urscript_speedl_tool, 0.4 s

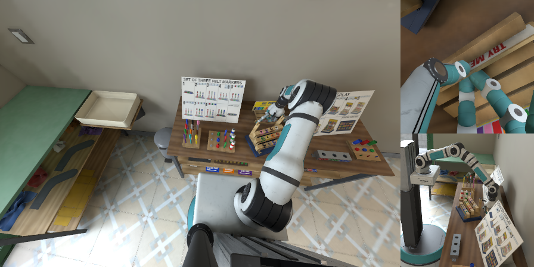R 510 808 605, 0 100 0, -4 0 100, 1, tips 0 -9 147, 104 -34 137, 6 7 147, -5 6 150, -103 -33 138. Base. Camera 844, 0 86 51, 100 0 0

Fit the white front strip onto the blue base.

speedl(in_tool([-0.001, 0.001, -0.016, 0.00, 0.00, 0.00]), a=5)
rq_move(255)
set_thumb([0.000, 0.000, 0.000])
set_index([-0.021, 0.006, 0.011])
set_middle([0.000, 0.000, 0.000])
set_ring([0.000, 0.000, 0.000])
set_little([-0.003, -0.001, 0.000])
set_base([0.000, 0.000, 0.000])
